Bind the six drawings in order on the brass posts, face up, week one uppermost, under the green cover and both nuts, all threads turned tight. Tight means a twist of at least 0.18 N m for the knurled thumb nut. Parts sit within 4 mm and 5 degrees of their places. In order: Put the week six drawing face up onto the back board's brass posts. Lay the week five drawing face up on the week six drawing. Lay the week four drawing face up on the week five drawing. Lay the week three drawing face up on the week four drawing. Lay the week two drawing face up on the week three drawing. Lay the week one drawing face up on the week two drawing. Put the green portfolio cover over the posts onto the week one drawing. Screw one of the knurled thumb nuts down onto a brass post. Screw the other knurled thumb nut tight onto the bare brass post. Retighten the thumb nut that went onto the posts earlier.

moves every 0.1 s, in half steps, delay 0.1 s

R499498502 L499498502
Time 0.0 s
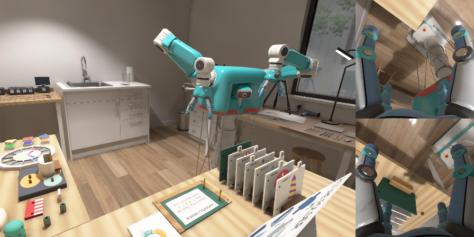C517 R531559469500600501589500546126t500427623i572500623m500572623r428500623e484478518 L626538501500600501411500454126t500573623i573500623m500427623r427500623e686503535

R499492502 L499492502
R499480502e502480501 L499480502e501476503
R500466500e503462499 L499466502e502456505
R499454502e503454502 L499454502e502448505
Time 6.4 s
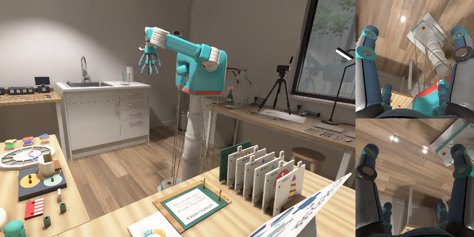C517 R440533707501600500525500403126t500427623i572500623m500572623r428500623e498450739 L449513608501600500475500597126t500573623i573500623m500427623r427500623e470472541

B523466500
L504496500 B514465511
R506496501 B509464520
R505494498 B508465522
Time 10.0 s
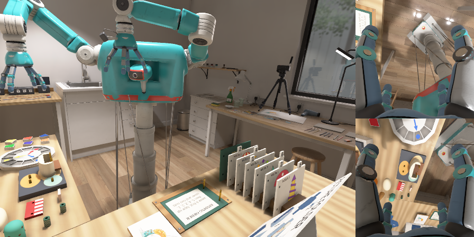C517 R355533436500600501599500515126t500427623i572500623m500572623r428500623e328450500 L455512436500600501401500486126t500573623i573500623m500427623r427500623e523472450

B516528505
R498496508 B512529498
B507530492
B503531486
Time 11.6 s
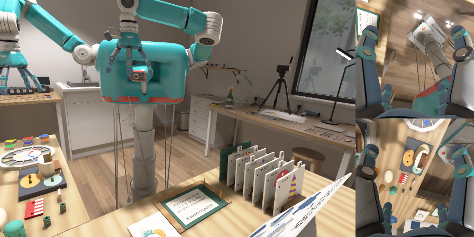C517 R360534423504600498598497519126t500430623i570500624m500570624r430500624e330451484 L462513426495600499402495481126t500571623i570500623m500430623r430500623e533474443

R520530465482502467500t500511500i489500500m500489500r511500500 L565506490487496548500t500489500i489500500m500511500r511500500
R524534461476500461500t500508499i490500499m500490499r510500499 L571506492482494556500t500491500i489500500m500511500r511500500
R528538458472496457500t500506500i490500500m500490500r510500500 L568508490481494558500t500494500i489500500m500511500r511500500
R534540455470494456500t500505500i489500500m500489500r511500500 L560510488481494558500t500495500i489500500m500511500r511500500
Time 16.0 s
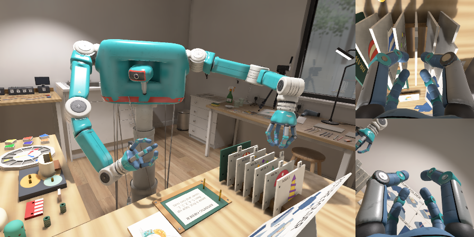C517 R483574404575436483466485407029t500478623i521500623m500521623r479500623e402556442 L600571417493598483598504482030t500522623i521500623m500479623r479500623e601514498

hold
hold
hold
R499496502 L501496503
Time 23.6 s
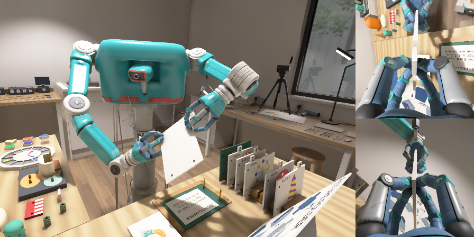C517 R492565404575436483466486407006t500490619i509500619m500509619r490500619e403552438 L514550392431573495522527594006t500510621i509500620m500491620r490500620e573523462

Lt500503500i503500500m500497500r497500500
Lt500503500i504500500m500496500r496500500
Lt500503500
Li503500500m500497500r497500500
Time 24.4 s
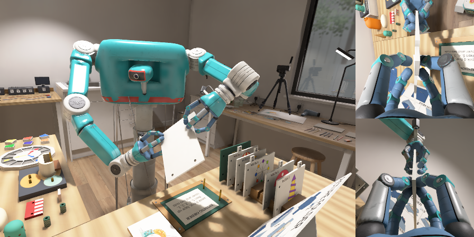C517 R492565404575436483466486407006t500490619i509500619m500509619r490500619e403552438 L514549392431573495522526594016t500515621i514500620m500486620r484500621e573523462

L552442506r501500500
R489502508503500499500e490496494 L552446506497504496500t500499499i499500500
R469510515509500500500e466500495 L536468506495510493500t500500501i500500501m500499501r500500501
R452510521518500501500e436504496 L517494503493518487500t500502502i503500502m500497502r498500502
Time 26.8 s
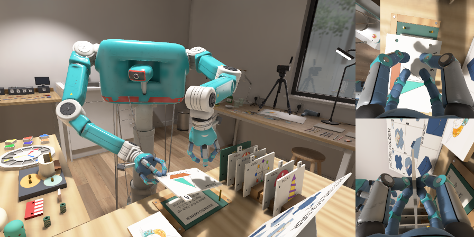C517 R493592386567501426545579541005t500490619i509500619m500509619r490500619e394559444 L528579393516597517599484497025t500520623i520500623m500481623r480500623e551517448

R500512500504500497500 L499504502
hold
hold
hold
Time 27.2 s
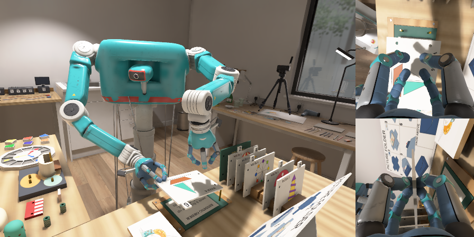C517 R493595386567502426546577544005t500490619i509500619m500509619r490500619e397560446 L528581393519597517598482493025t500520623i520500623m500481623r480500623e549517447

R506500506
R515502511
R521506516
R524510518
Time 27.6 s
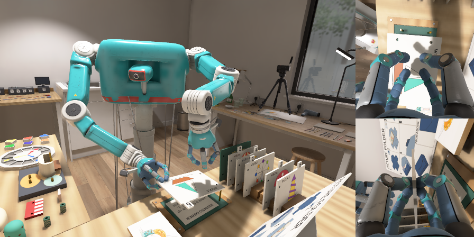C517 R496596388567502426546577544005t500490619i509500619m500509619r490500619e400560447 L528581393519597517598482493025t500520623i520500623m500481623r480500623e549517447

R522512517
R516514513
R507512508
R503508504
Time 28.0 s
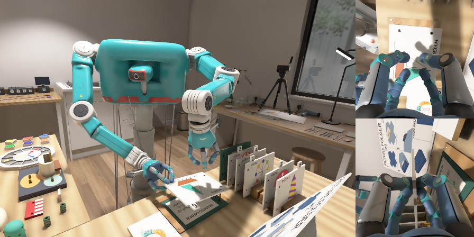C517 R500600390567502426546577543005t500490619i509500619m500509619r490500619e405561449 L528581393519597517598482493025t500520623i520500623m500481623r480500623e549517447

R499504502
hold
hold
R501498503
R501500503
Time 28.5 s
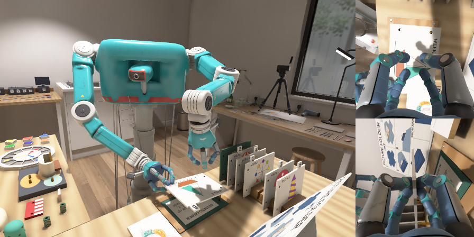C517 R500601390567502426546577544005t500490619i509500619m500509619r490500619e406561450 L528581393519597517598482493025t500520623i520500623m500481623r480500623e549517447

R501504503
R499506502
R499510502
R499512502
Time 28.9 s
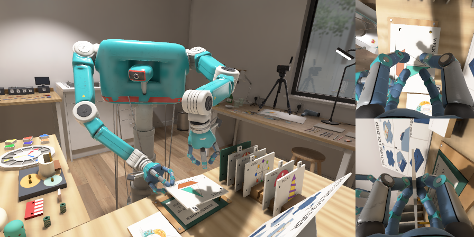C517 R500603390567502426546577544005t500490619i509500619m500509619r490500619e408561450 L528581393519597517598482493025t500520623i520500623m500481623r480500623e549517447

R499510502
R501506503
R501502503
hold
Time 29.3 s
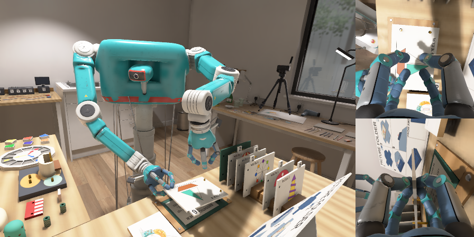C517 R500605390567502426546577543005t500490619i509500619m500509619r490500619e410561451 L528581393519597517598482493025t500520623i520500623m500481623r480500623e549517447

hold
R499502502503500504500 L535486499499500511500t500502500i502500500m500498501r498500500
R500510500504500505500t500510494i483500489m499482488r518500488 L572474494497502521500e566486521
R502516501506500506500t500503498i494500496m500493496r507500496 L599466496496502528500m500498500e580480529
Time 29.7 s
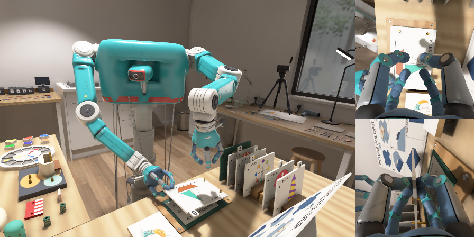C517 R500607390567504426545577545006t500490619i509500619m500509619r490500619e410561451 L535578392512598516599489493028t500521623i521500623m500480623r479500623e557516449

R502516501508500507500t500501500i499500500m500499500r501500500 L609464497495504529500e580480538
R499510502t500501500 L615466500492504527500
R498502503i499500500m500499500r501500500 L617470504489504524500
R493500508502500501500 L619474509488504518500
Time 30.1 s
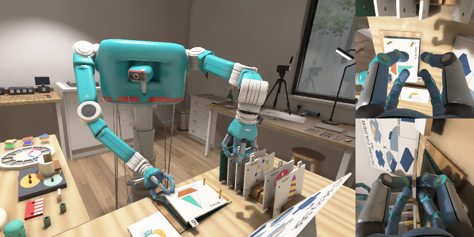C517 R500609390567509426542577547008t500489620i510500620m500510620r489500620e411561452 L560571392492599510599509490029t500521623i522500623m500479623r479500623e573512458

R488498514i498500499 L618478513487504511500
R481494522m500498499 L616482519484504505500
R474494529t500503498i497500498m500498498r503500498 L614488525482502499500
R475494528i496500498m500497498 L614494529481502496500
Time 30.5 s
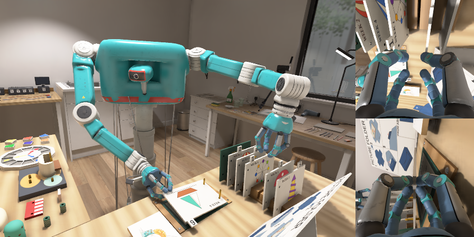C517 R497609394566510426542577548007t500490620i510500620m500510620r489500620e404564452 L586568395487599498598512486029t500521623i522500623m500479623r479500623e584511468

R482488520495500502500i499500499m500500499r501500499 L611502530481502494500
R485468515482498508500t500497502i504500502m500504502r496500502e469498490 L604520524482502492500
R485444515464494514500t500490503i510500503m500510503r490500503 L590536518485502494500
R486440508443492521500t500489503i511500503m500511503r489500503 L559544510491502495500
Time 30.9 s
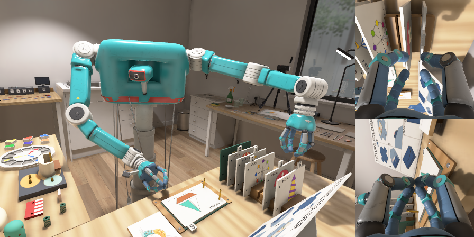C517 R493603398567504426536585538011t500488620i512500620m500512620r488500620e396564451 L609572400492599486598506483029t500521623i522500623m500479623r479500623e591513476

R490450506425494527500t500491502i509500502r491500502 L527544501495500497500
R493460505418500532500t500495502i506500502m500505502 L507528499497500498500
R494464503416504531500m500503501
R491464504416508531500r499500501
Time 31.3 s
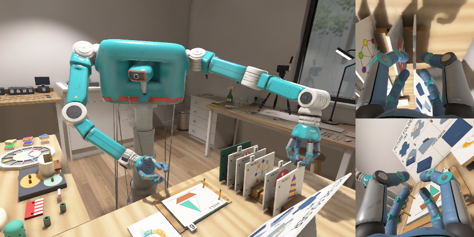C517 R491593399570476433515597481028t500479623i521500623m500521623r479500622e397562449 L613579400493598483598504482029t500521623i522500623m500479623r479500623e590516476

R489464508416510531500i501500500 L499496502
R488462509417514529500
R485460510417516529500
R483460514418518528500
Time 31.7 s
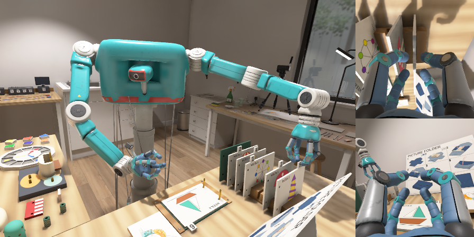C517 R488585401573453449491566426030t500478623i521500623m500521623r478500623e400561447 L613579400493598483598504482029t500521623i522500623m500479623r479500623e590516476

R482456513416518524500
R482456515418520520500
R482460515422520516500
R485466515435516510500
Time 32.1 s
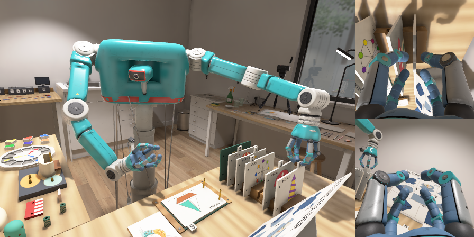C517 R485577404574441469473516405030t500478623i521500623m500521623r478500623e399558444 L613579400493598483598504482029t500521623i522500623m500479623r479500623e590516476

R489472512450512507500
R493482508471506502500
R495492504491502500500
hold
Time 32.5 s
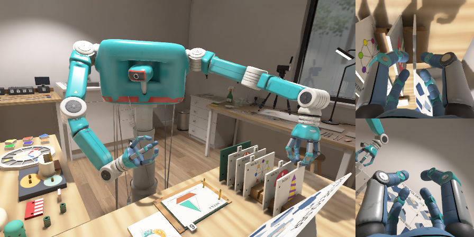C517 R482573406575436483466485407030t500478623i521500623m500521623r478500623e398556441 L613579400493598483598504482029t500521623i522500623m500479623r479500623e590516476

hold
L500508500t500499500i499500500m500501500r501500500
L501520498t500495500i495500500m500504500r505500500
R502498501 L501528498t500496499i494500498m500505499r505500498
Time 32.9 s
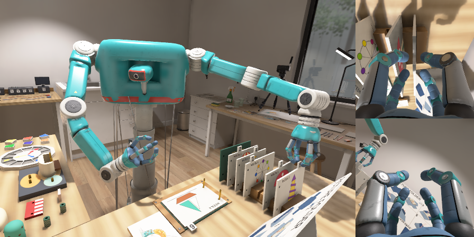C517 R482573406575436483466485407030t500478623i521500623m500521623r478500623e398556441 L613581400493598483598504482028t500520623i521500624m500479623r479500623e589517475

L499532497t500489495i484500493m500515493r516500493
L497526496t500498499i496500499m500503499r504500499
L497516498t500493497i490500496m500510496r510500496
Lt500490495i486500492m500513493r514500492
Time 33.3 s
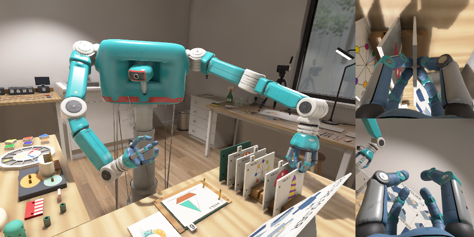C517 R483573406575436483466485407030t500478623i521500623m500521623r478500623e398556441 L613587399493598483598504482012t500514621i512500621m500488620r488500621e585520472

Lt500483490i476500483m500523484r524500483
Li478500484r522500484
Lt500488492m500520486
hold
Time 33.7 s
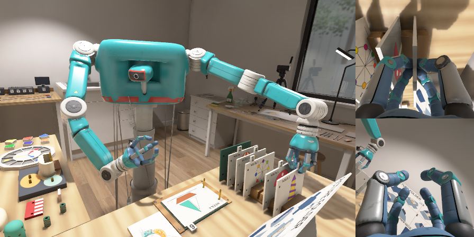C517 R483573406575436483466485407030t500478623i521500623m500521623r478500623e398556441 L613588399493598483598504482005t500509619i509500620m500490619r490500620e585520472

L501494503
L498472503
L497442505e527470517
L493412505e532454525
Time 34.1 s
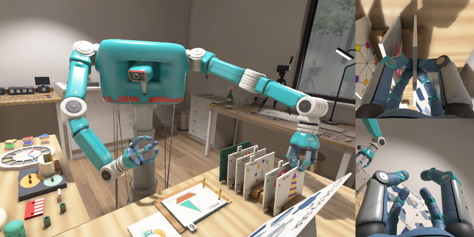C517 R483573406575436483466485407030t500478623i521500623m500521623r478500623e398556441 L612584399493598483598504482005t500509619i509500620m500490619r490500620e587519473

L489394508e532446525
L485386506501500498500e523446524
L482384504501498498500
L469388501501494503500
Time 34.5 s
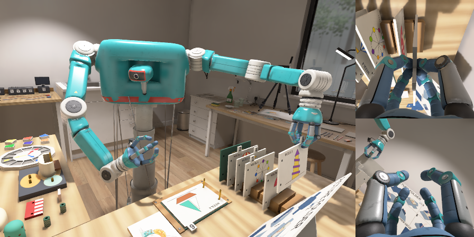C517 R483573406575436483466485407030t500478623i521500623m500521623r478500623e398556441 L609558400494598483599503483005t500509619i509500619m500490619r490500620e594505479

L454396497502490505500
L429420495507478513500
L408446492512464523500
L394474489517456528500
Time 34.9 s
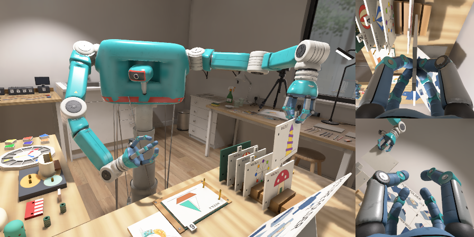C517 R483573406575436483466485407030t500478623i521500623m500521623r478500623e398556441 L597542399489598485599510496005t500509619i509500619m500491619r490500620e594499478

L389492490518452529500
L388500492520450530500e482508474
L388506492523450529500
L389506490523452529500t500489493i479499485m500520485r522499484
